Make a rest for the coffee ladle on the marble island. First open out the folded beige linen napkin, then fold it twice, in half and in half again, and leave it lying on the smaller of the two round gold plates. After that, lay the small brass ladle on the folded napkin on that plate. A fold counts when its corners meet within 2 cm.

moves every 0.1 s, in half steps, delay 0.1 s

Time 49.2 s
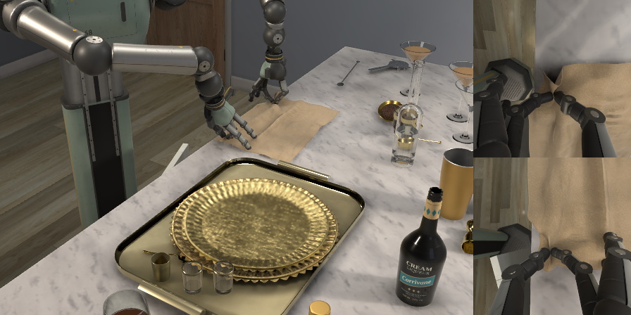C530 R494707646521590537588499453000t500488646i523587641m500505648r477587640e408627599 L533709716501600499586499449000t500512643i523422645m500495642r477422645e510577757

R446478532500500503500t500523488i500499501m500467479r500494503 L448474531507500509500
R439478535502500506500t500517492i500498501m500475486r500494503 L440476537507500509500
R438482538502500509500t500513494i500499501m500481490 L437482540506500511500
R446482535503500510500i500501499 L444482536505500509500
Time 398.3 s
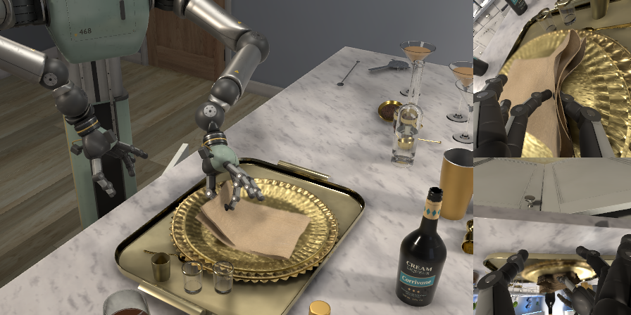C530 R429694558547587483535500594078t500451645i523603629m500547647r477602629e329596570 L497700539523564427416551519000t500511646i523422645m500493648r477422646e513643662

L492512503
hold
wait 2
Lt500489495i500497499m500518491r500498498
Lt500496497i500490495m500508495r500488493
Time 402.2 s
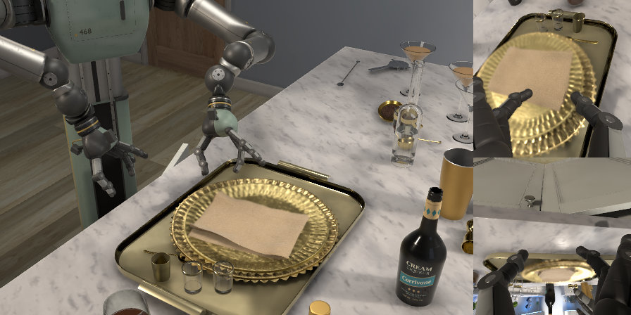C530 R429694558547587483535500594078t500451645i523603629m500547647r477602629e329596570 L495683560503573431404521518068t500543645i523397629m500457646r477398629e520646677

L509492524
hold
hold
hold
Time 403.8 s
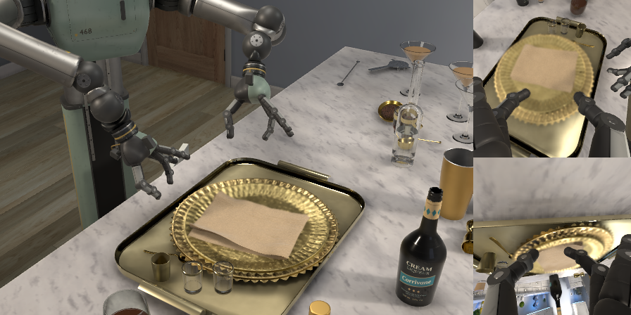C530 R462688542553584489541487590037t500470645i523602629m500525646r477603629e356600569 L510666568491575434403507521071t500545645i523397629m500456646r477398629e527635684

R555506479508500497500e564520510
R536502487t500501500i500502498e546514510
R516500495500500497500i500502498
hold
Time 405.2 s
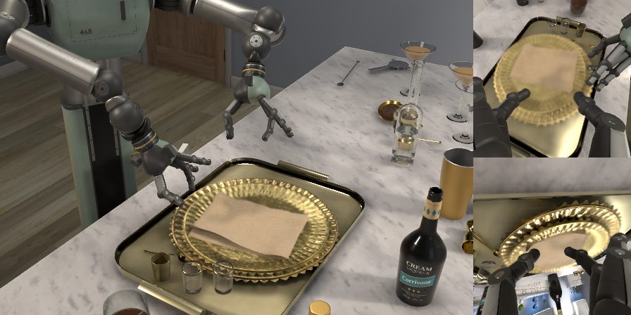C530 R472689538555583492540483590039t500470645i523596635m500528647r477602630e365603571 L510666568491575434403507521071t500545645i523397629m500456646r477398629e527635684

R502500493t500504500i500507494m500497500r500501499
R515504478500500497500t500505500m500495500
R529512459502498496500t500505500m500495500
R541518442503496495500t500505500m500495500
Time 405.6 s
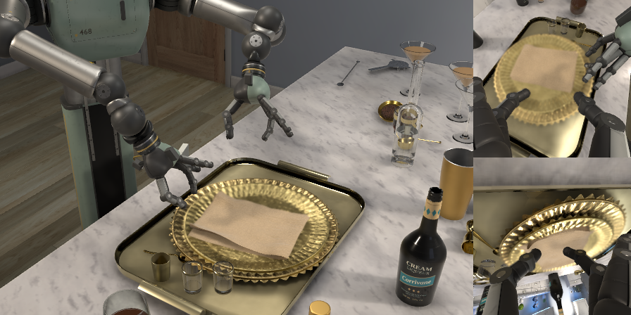C530 R475690533556583493539482590032t500474645i523601631m500524647r477601631e370606572 L510666568491575434403507521071t500545645i523397629m500456646r477398629e527635684

R544522437502496493500t500505500m500495500
R537526450501498494500t500505499i500501499m500492498r500501499
R528526468499500496500t500501500i500502498m500499500
R518526484t500503499m500497499
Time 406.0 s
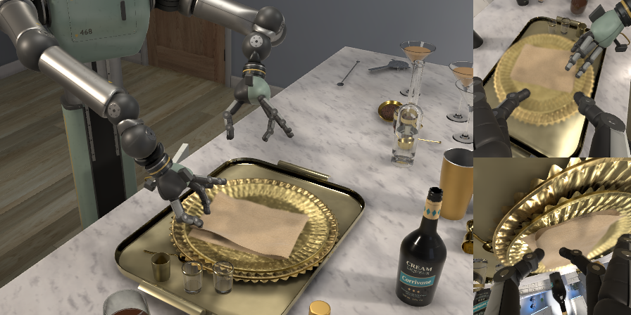C530 R484696522559581495536479591021t500479645i523601631m500518646r477601631e387617580 L510666568491575434403507521071t500545645i523397629m500456646r477398629e527635684

R509520495t500508497i500499500m500489496r500499500
R501510502t500501500i500502498m500499500r500502498
Rt500498501i500504496m500504502r500504496
Ri500503498r500504496
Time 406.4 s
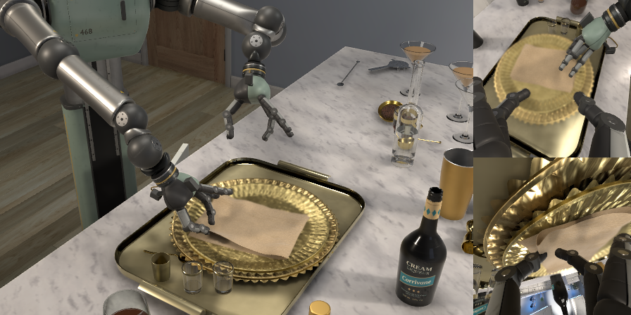C530 R487699521559581495536480591016t500482644i523599632m500515645r477599633e393622584 L510666568491575434403507521071t500545645i523397629m500456646r477398629e527635684

R492498503t500498501i500503498r500504496
R492500506i500503497
R492502509502500499500r500504496
R491504512
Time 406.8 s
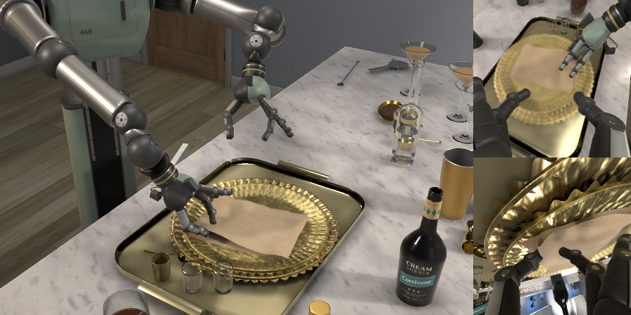C530 R486700521559580495536479591021t500480645i523600631m500519647r477598633e392622583 L510666568491575434403507521071t500545645i523397629m500456646r477398629e527635684

R493504513500500497500i500504497
R494504512
R495506509i500502498r500504496
R495508509
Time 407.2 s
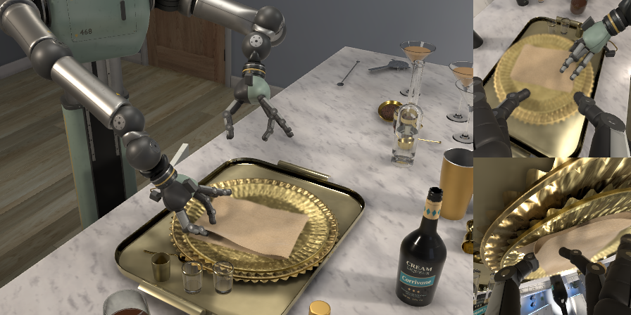C530 R486701522560580495536479591021t500480645i523603629m500519647r477598633e389622582 L510666568491575434403507521071t500545645i523397629m500456646r477398629e527635684

R495496507
hold
Rr500504496
hold
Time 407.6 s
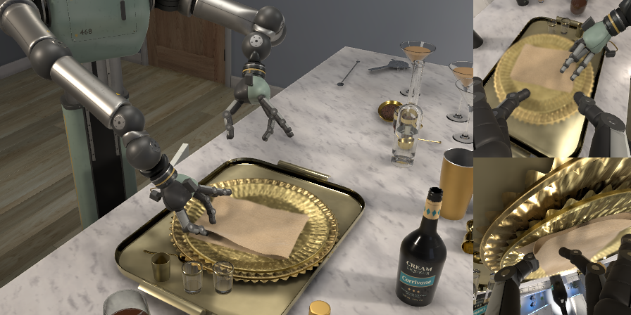C530 R486701523560580495536479591021t500480645i523603629m500519647r477598633e389622581 L510666568491575434403507521071t500545645i523397629m500456646r477398629e527635684

Rr500506494
hold
R497498505498500501500t500502500m500497500r500505496
R495498507491498505500t500505500m500495500
R494500505485498507500m500495500
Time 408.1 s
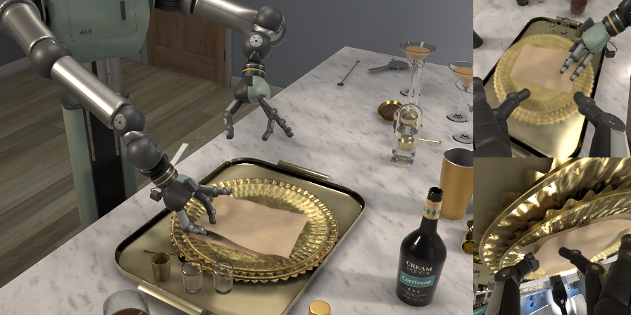C530 R486701523559580493535482592018t500481645i523603629m500517647r477601630e389621581 L510666568491575434403507521071t500545645i523397629m500456646r477398629e527635684

R491500502485500507500t500505500m500494500
R491500502487500506500t500505500m500494500
R492500499t500505500m500494500
R493500498t500505500m500494500
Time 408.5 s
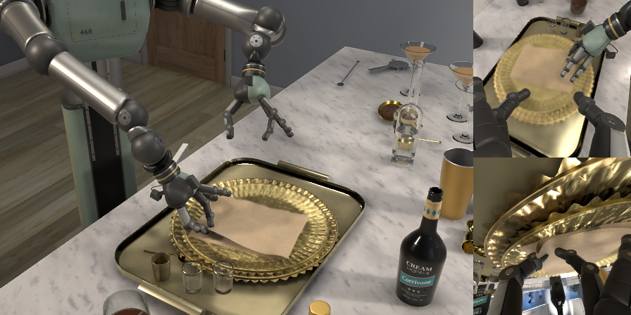C530 R485702523556582486536491593005t500487645i523603629m500510647r477603629e387619580 L510666568491575434403507521071t500545645i523397629m500456646r477398629e527635684

R495498497t500505500m500494500
R494498499t500505500m500494499
Rt500505500m500493499
Rt500506500m500493499
Rt500507497i500499501m500489495r500499500
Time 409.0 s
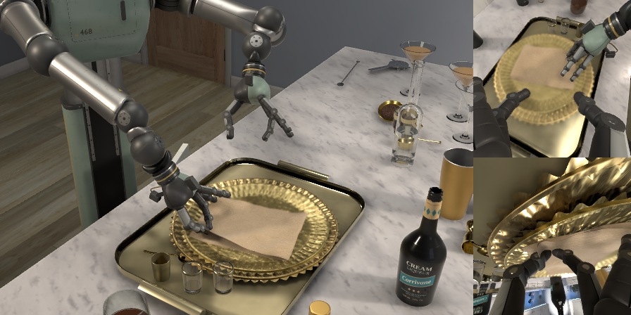C530 R485702522556582486536491593000t500490646i523602629m500507649r477603629e388619580 L510666568491575434403507521071t500545645i523397629m500456646r477398629e527635684

Rt500515492i500495505m500476487r500497503
Rt500521488i500494505m500468480r500494505
Rt500521489i500494505r500494505
Ri500494505m500469482r500492506
Rt500517492i500494505m500474486r500494505
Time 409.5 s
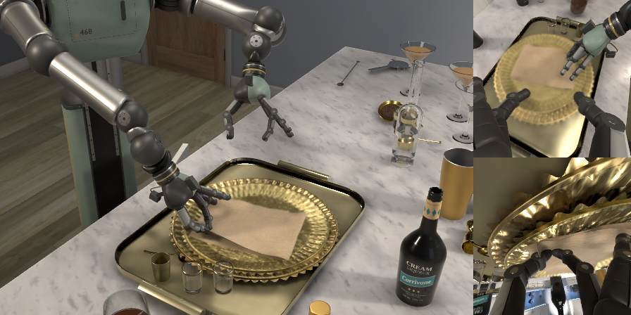C530 R485702522556582486536491593000t500491646i523596634m500507648r477594636e388619580 L510666568491575434403507521071t500545645i523397629m500456646r477398629e527635684

Rt500513494i500493505m500479490r500497502
Rr500499501
Rt500514494m500478489
Ri500497502r500498501
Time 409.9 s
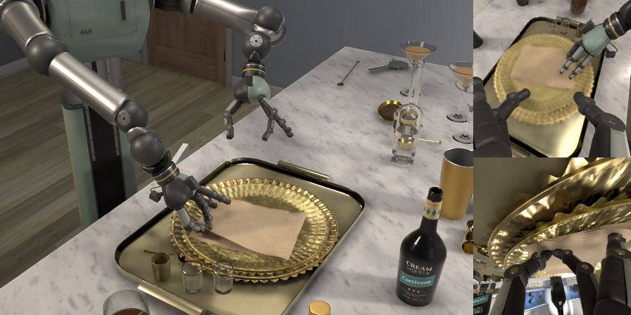C530 R485702522556582486536491593000t500491646i523589640m500507648r477589640e388619580 L510666568491575434403507521071t500545645i523397629m500456646r477398629e527635684

R496498501t500513494i500497502m500479490r500499501
R496496498502500499500r500499501
R496496495503500498500i500499500r500498501
R496494495t500514494m500478489r500500499
Ri500499500
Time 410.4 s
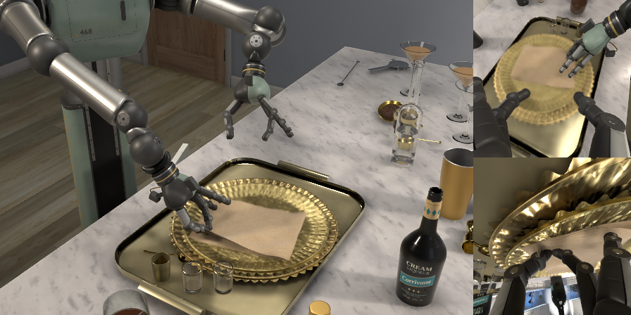C530 R485701521557581487536490593000t500491646i523586642m500507648r477586642e389620581 L510666568491575434403507521071t500545645i523397629m500456646r477398629e527635684

R496496501t500515493i500496502m500477488
Ri500495503
Rt500516493i500495502m500476488
Rm500475487
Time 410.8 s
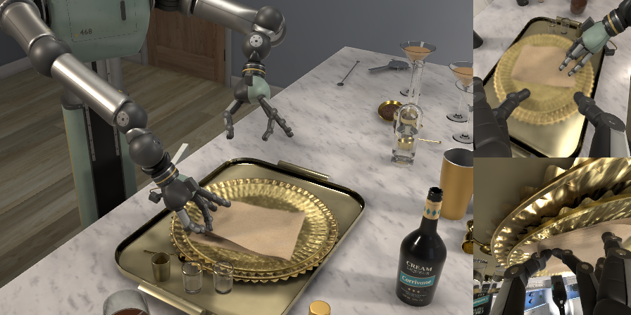C530 R485701520557581487536490593000t500491646i523582644m500507648r477584643e389620581 L510666568491575434403507521071t500545645i523397629m500456646r477398629e527635684

Rt500516492
R494498505t500517492i500498501m500474486
R492496506
Rt500518491m500473485
Rm500472484
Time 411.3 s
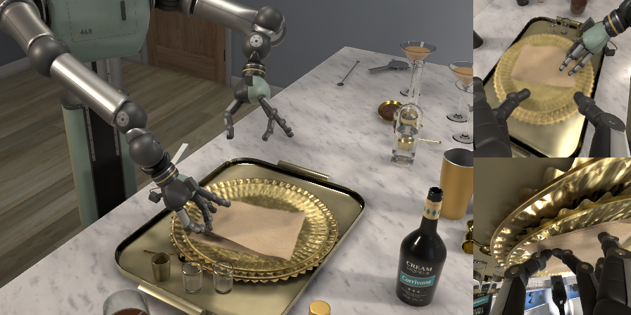C530 R485701521557581487536490593000t500491646i523578645m500507648r477584643e388620581 L510666568491575434403507521071t500545645i523397629m500456646r477398629e527635684

hold
Rt500519491m500471484
R495496504498502501500t500518491i500501500m500472484r500507495
R496496501496502501500t500511494i500508496m500482490r500506496
R495494497492500503500t500500498i500514492m500498496r500512492
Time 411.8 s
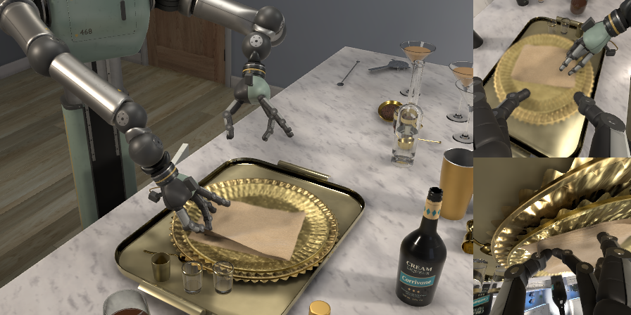C530 R485701521556582486537491593000t500491646i523579645m500507648r477584643e388619580 L510666568491575434403507521071t500545645i523397629m500456646r477398629e527635684

R493492491491500505500t500493499i500520487m500507498r500518486
R493490488492500503500t500493500i500516489m500508499r500516488
R490492485494500502500t500493500i500511491m500508500
R490492480496500501500t500497500m500504500r500504496
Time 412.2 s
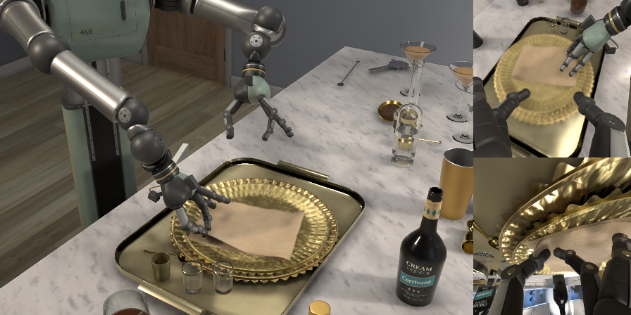C530 R484700518554582482537497593009t500486645i523599633m500513646r477599632e390618581 L510666568491575434403507521071t500545645i523397629m500456646r477398629e527635684

R488494479m500501500r500502498
R487490480
R484480487
R485476494
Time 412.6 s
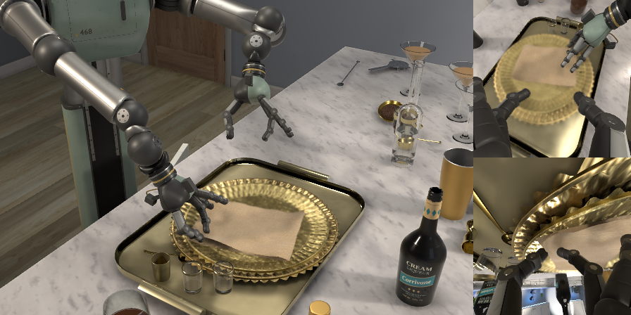C530 R483698513554582480536498593014t500484645i523602629m500515646r477602629e391619583 L510666568491575434403507521071t500545645i523397629m500456646r477398629e527635684

R489484499
R492494503
hold
hold
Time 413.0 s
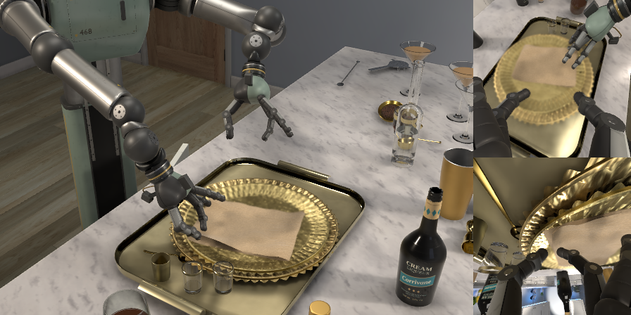C530 R482696512554582480537498593014t500484645i523602629m500515646r477602629e391618582 L510666568491575434403507521071t500545645i523397629m500456646r477398629e527635684

R490494520500498500500t500497500m500503500
R485486540497496500500t500493500m500506500
R480478559497492500500t500490500m500509500
R481478576497490500500t500488500m500511500
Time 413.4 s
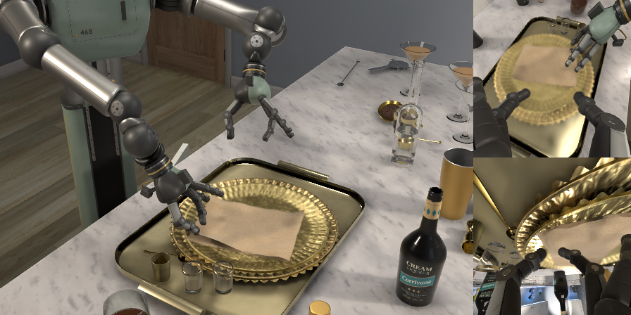C530 R480694519554582481534500594024t500479645i523602629m500520646r477602629e381611576 L510666568491575434403507521071t500545645i523397629m500456646r477398629e527635684

R484484584498492501500t500489500m500510500
R489496583500494500500t500493500e471476489
R494500566500494500500e483484495
R493502543e496498498
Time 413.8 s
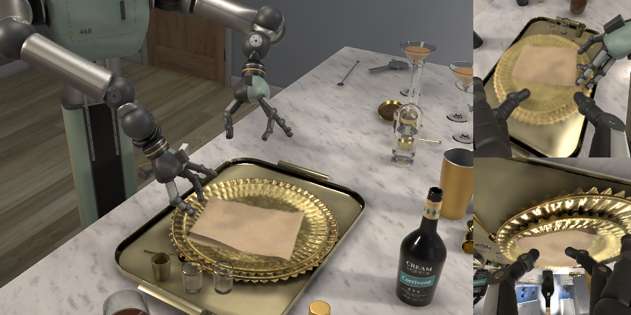C530 R478693535555582483529501596043t500469645i523602629m500530646r477602629e372605573 L510666568491575434403507521071t500545645i523397629m500456646r477398629e527635684

R496500524
hold
hold
hold
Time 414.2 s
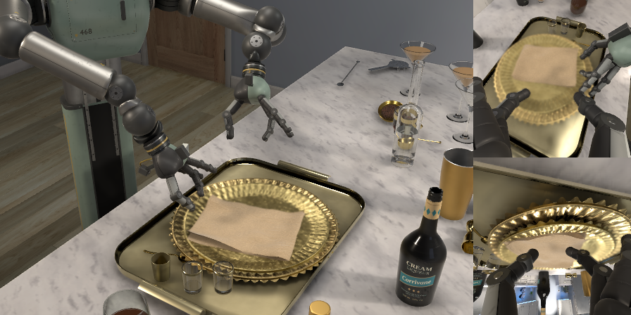C530 R478693538555582483529500596044t500468645i523602629m500530646r477602629e371605572 L510666568491575434403507521071t500545645i523397629m500456646r477398629e527635684

hold
hold
R499498498
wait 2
R498498501
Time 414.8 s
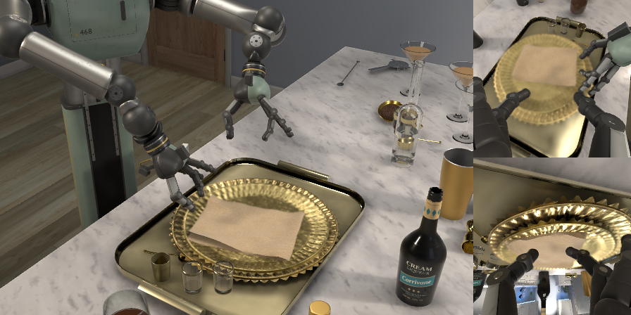C530 R478693538555582483529500596044t500468645i523602629m500530646r477602629e371605572 L510666568491575434403507521071t500545645i523397629m500456646r477398629e527635684

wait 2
Lt500502500i500501501m500498500r500501501
Lt500510502i500508506m500491502r500508506
Lt500520502i500518513m500483502r500518513
Lt500524501i500524515m500475500r500524515
Lt500519499i500521512m500483499r500521512
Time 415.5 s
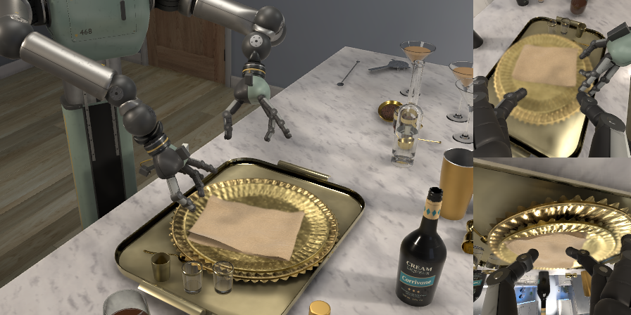C530 R478693538555582483529500596044t500468645i523602629m500530646r477602629e371605572 L510666568491575434403507521097t500558647i523409638m500443648r477409638e527635684

Lm500489498
Lt500508498m500494499
hold
Li500501500r500501500
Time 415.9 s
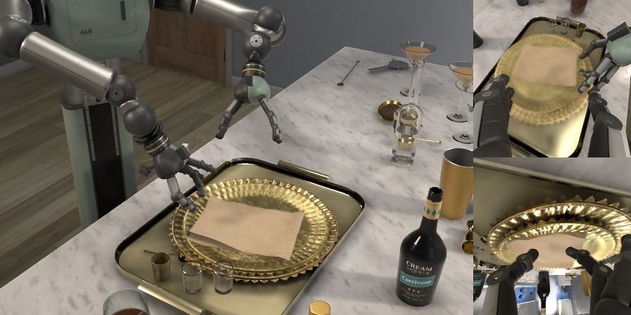C530 R478693538555582483529500596044t500468645i523602629m500530646r477602629e371605572 L510666568491575434403507521126t500573646i523425647m500427647r477425647e527635684

R487494506t500496500m500504500 L499498506502504496500t500497499i500504500m500505500r500504500
R469488512t500493500m500507500 L506498513504510489500t500493500i500507500m500508500r500507500
R445482521501502502500t500490500m500510500 L513496523508520481500t500490500i500509500m500510500r500509500
R421476532502502503500t500488500m500511500 L519494534511530471500t500490500i500510500m500510500r500510500e511464504
